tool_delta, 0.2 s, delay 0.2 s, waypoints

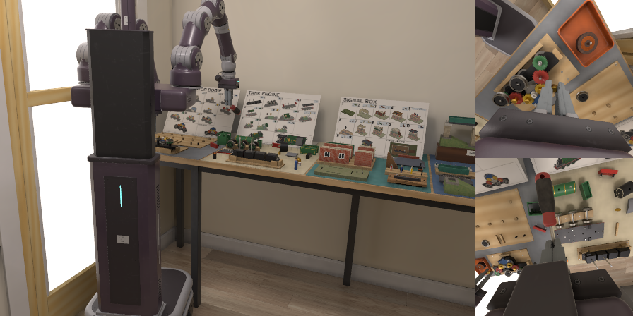R -34 281 2093, 3 100 6, 92 0 -38, 5. L -408 422 2075, 0 100 0, -26 0 97, 12. Base. Camera 507, 1 26 97, 100 -3 0

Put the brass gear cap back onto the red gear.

R501500500500500500495 L503471514502500500488 B500500500
